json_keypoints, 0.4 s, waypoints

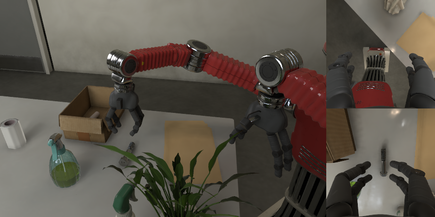R 659 -456 107, 5 1 -100, -70 71 -3, 43, tips 18 -30 146, 18 29 146, -18 29 147, -18 -30 147. L 467 -64 186, 0 0 -100, 0 -100 0, 126, tips 18 74 147, 18 -74 147, -18 -74 147, -18 74 147. Camera 962 232 642, -47 -71 -53, -83 56 -1
{"right": {"points": [652.8, -456.6, 227.3, 681.3, -478.0, 108.5, 637.3, -433.3, 106.5], "thumb": [18.4, -29.6, 146.1], "index": [18.4, 29.2, 146.5], "middle": [-18.4, 29.2, 146.7], "ring": [-18.4, -29.5, 146.7]}, "left": {"points": [467.2, -64.1, 305.6, 467.1, -137.3, 185.7, 466.9, 8.8, 185.5], "thumb": [18.4, 74.0, 146.6], "index": [18.4, -74.0, 146.6], "middle": [-18.4, -74.0, 146.6], "ring": [-18.4, 74.1, 146.5]}}

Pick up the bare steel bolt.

{"right": {"points": [655.4, -445.6, 213.3, 682.0, -464.2, 93.5, 637.5, -419.7, 93.3], "thumb": [18.4, -29.7, 146.1], "index": [18.4, 29.3, 146.5], "middle": [-18.4, 29.0, 146.6], "ring": [-18.4, -29.6, 146.6]}, "left": {"points": [467.4, -64.1, 305.3, 467.3, -137.4, 185.5, 467.1, 8.7, 185.2]}}
